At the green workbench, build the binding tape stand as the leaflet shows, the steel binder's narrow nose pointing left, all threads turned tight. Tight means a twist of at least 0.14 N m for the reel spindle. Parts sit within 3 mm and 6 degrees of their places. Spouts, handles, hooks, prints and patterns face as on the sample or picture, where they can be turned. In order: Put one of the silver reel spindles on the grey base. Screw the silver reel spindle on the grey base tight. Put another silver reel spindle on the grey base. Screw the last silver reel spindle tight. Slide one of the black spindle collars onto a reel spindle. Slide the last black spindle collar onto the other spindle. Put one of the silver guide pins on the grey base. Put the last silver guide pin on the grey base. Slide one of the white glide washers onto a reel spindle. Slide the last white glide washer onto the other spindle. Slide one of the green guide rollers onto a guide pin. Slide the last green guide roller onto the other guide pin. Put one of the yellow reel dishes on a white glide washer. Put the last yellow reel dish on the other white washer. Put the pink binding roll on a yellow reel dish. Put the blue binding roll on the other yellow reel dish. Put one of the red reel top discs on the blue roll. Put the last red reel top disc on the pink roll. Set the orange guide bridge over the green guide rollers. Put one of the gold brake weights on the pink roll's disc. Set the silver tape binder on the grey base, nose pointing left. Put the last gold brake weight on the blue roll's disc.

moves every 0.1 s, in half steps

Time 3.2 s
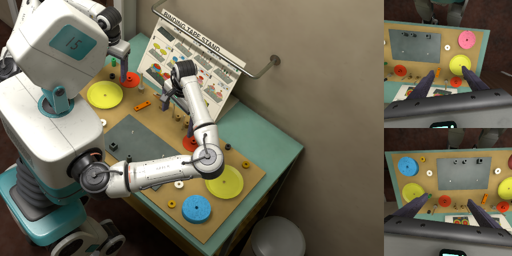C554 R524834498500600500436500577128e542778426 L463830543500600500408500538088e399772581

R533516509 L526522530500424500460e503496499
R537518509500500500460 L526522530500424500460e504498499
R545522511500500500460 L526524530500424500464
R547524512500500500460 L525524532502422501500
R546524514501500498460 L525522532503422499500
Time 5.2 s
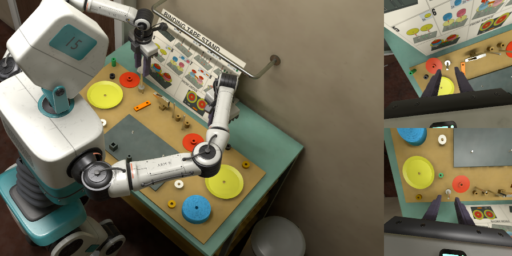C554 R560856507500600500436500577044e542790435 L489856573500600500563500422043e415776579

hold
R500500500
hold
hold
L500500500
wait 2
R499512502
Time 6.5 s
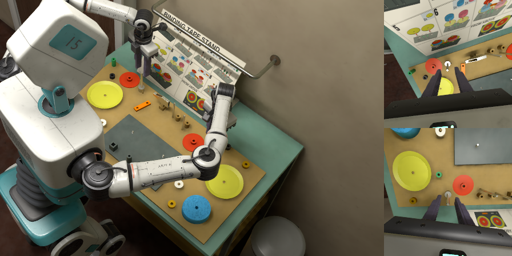C554 R560871508500600500436500577044e542797436 L489856574500600500564500423043e415776579

R500568500
R500550500
R500530500
R500516500500500500479
hold
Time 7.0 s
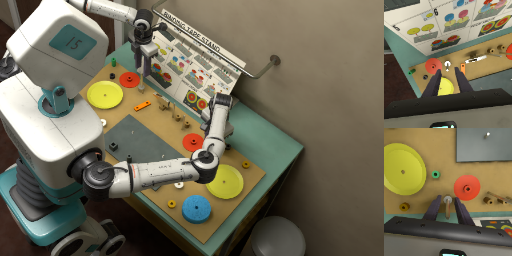C554 R560883508500600500436500577044e541803437 L489856574500600500564500423043e415776579

hold
hold
hold
hold
R500498500
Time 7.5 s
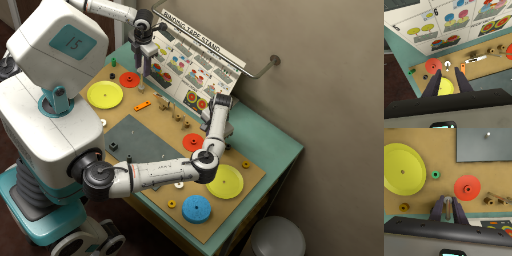C554 R560884508500600500436500577026e541803437 L489856574500600500564500423043e415776579

R500486500
R500468500500498500495
R492452497500494500500
R479442493500488500500
R453448484500474500500
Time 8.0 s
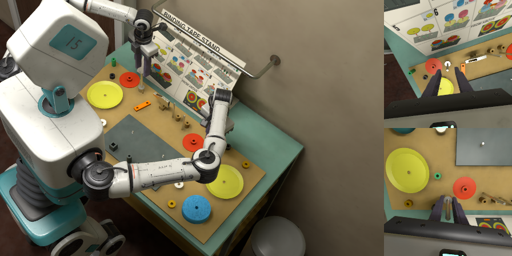C554 R558875507500600500432500574026e542799434 L489856574500600500564500423043e415776579

R428460475500458500500e509472463 Le500500500
R415476470500450500500
R411484469499446502500
R409494468499446502500
R409500470499446502500
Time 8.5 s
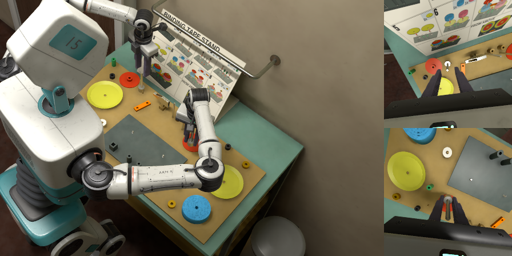C554 R539868500501600500409501541026e544795425 L489856574500600500564500423043e415776579

R409508468497446501500
R413514470497448501500
R428520475499458502500
R445524481499468502500
R468526489499482502500
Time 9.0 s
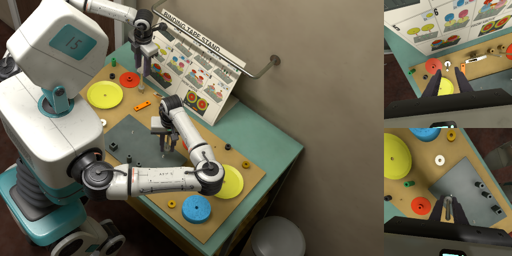C554 R515872492501600500400501494026e544797424 L489856574500600500564500423043e415776579

R486524497
R497514501500498500500
hold
hold
hold
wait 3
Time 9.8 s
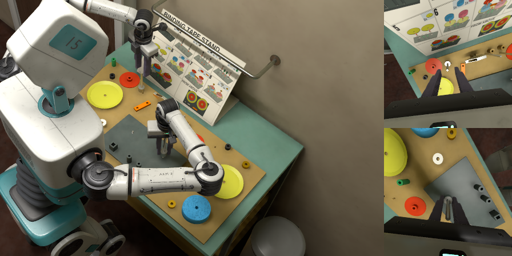C554 R514876492500600500400500491026e544799424 L489856574500600500564500423043e415776579

R500508500e500498500
R498516499e499504502
R498520499e499508502
R500518500500508500500e500510500
R500510500501548503500e499508497
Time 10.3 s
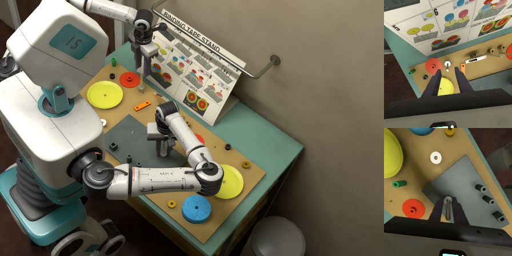C554 R514880492500600500400500493026e544800425 L489856574500600500564500423043e415776579

R500502500502592501500e501504498
R500502500500612500500
R500502500500616500500
R500502500500616500500
R500502500500616500500
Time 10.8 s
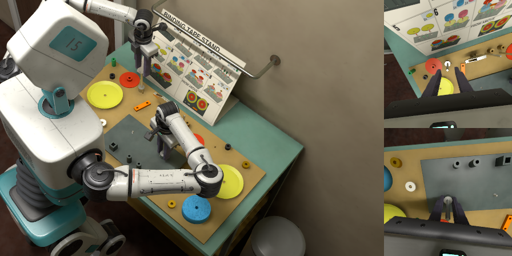C554 R514880492500600500448500586026e544802424 L489856574500600500564500423043e414777579

R500502500502618501500
R500502500502618501500
R500502500500616500500e498506499
R500502500500616500500
R500502500502616501500
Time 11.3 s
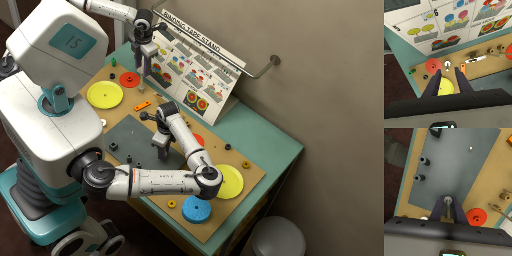C554 R514880492500600500543500590026e543804424 L489856574500600500564500423043e415776579

R500502500500616500500
R500502500500616500500e500506500
R499502502501616498500
R500502500501616498500
R500502500501616498500
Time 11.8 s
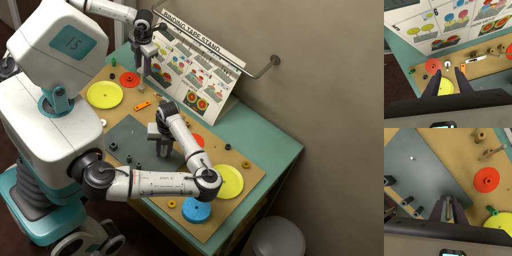C554 R514880492500600500600500492026e543807423 L489856574500600500564500423043e415776579

R500502500501616498500
R499502502500616500500
R499502502500616500500e499504502
R500502500501618498500
R500502500500618500500
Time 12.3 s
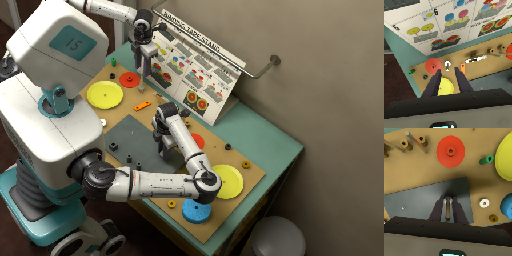C554 R514880492500600500538500408026e543809423 L489856574500600500564500423043e415777579

R500502500500616500500
R500502500500616500500
R500502500500616500500
R500502500500616500500
R500502500500608500500
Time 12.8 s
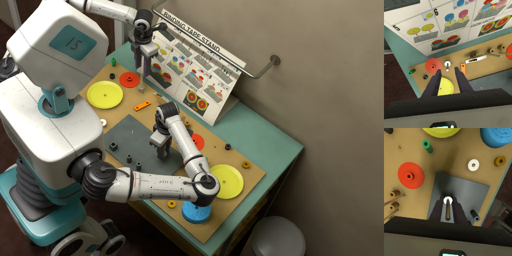C554 R514880492500600500436500423026e542813422 L489856574500600500564500423043e415776579

R500502500500568500500
R500502500500524500500e499496502
hold
hold
R500500500500500500500
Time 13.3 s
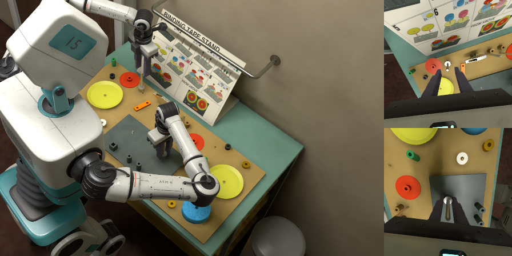C554 R514880492500600500422500438026e542813422 L489856574500600500564500423043e415776579

hold
hold
hold
R500500500500500500510
hold
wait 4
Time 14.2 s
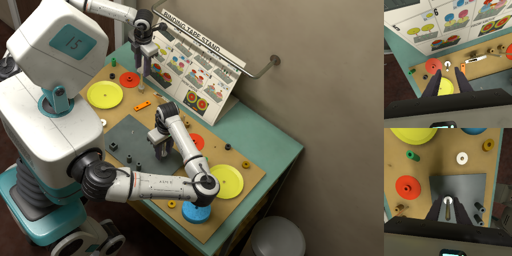C554 R514880492500600500422500438036e542813422 L489856574500600500564500423043e415776579

R500500500500496500500
R500500500500462500500
R500500500500418500500
R500500500500394500500
R500500500500390500500
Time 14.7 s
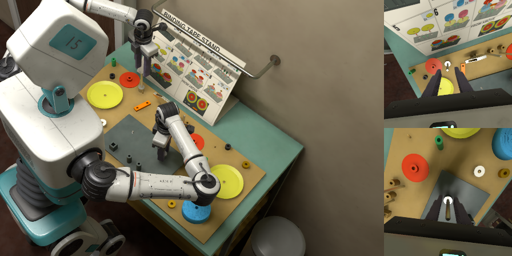C554 R514880492500600500472500404036e542812422 L489856574500600500564500423043e415776579

R500500500500390500500
R500500500500388500500
R500500500500388500500e503480503
R500500500500390500500
R500500500500390500500
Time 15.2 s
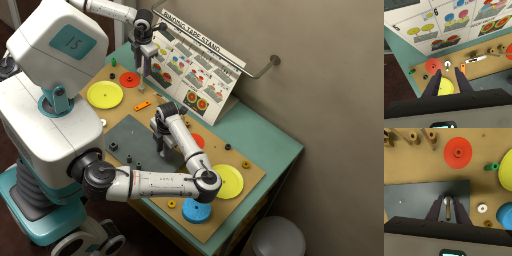C554 R514880492500600500569500428036e543808423 L489856574500600500564500423043e415776579

R500500500500388500500
R500500500500388500500
R500500500500390500500
R500500500500390500500
R500500500500388500500
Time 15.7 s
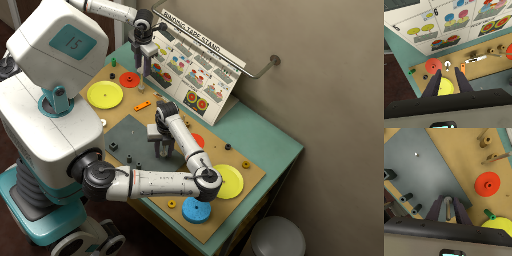C554 R514880492500600500597500524036e543807423 L489856574500600500564500423043e415776579

R500500500500388500500
R500500500500390500500e501486503
R500500500500390500500
R500500500500388500500
R500500500498388499500
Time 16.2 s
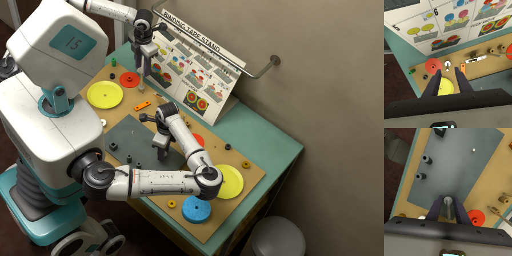C554 R514880492500600500528500596036e544804423 L489856574500600500564500423043e415776579

R500500500498388499500
R500500500500390500500
R500500500500390500500
R500500500500388500500e501484503
R500500500500388500500
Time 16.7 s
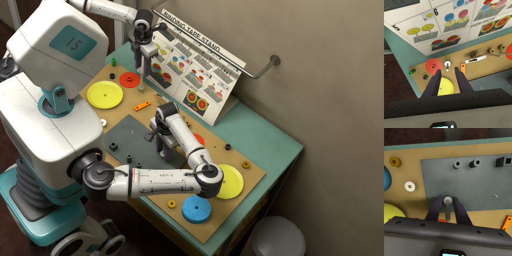C554 R514880492500600501431500572036e544802424 L489857574500600500564500423043e415776579

R500498500498390499500
R500498500498390499500
R500500500500388500500
R500502500500392500487
R500500500500426500500
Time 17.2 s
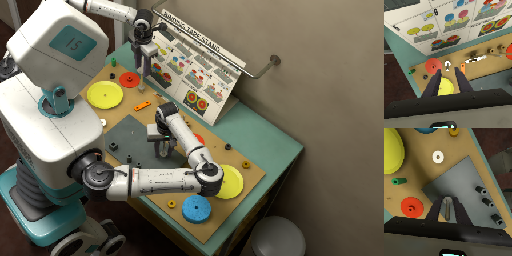C554 R513880492500600500402500480036e544800424 L489856574500600500564500423043e415777579

R500500500500470500500
hold
hold
hold
R500500500500504500500
R500500500500538500495
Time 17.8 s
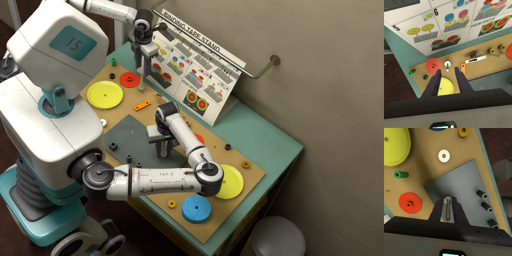C554 R514880492500600500403500475027e544800424 L489856574500600500564500423043e415777579

R500500500500582500500e499498502
R500500500500606500500
R500500500500610500500
R500500500500612500500
R498500499500612500500
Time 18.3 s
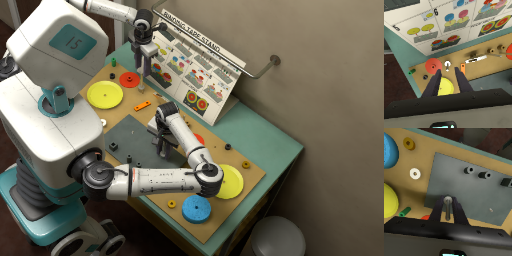C554 R514880492500600500422500562026e544801424 L489856574500600500564500423043e415776579

R498500499500612500500
R498500499500612500500
R498500499500612500500e501502498
R498500499500612500500
R498500499500612500500
